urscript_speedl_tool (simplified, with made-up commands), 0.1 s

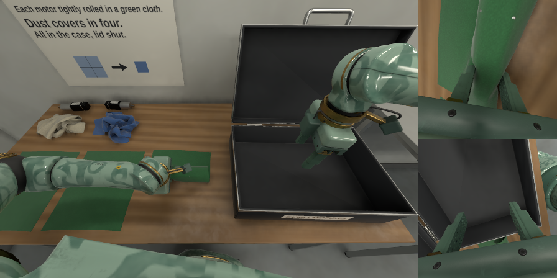R 244 335 226, 0 100 1, -15 1 -99, 66. L -148 541 262, -1 89 45, 0 45 -89, 37. Base. Head 8 52. Camera 569, 0 78 62, 100 0 0

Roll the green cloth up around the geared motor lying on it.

right: speedl(in_tool([0.000, 0.000, 0.000, 0.00, 0.00, 0.00]), a=5)
right: rq_move(103)
left: speedl(in_tool([0.000, -0.001, 0.000, -0.06, 0.00, -0.01]), a=5)
left: rq_move(180)
set_base([0.000, 0.000, 0.00])
set_head([0.00, 0.00])
